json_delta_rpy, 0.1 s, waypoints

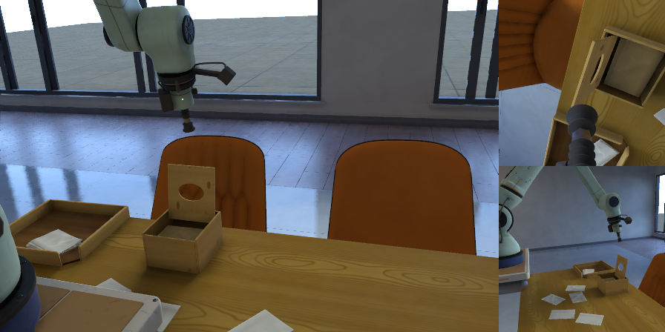R 813 -64 261, 26 1 -97, -84 -49 -23, 40. Camera 23 -447 506, 89 29 -35, 30 -95 -5

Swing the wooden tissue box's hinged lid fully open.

{"arm": {"position": {"x": -39.0, "y": -8.1, "z": 17.2}, "rotation": {"roll": -0.2, "pitch": -10.1, "yaw": 0.1}}}
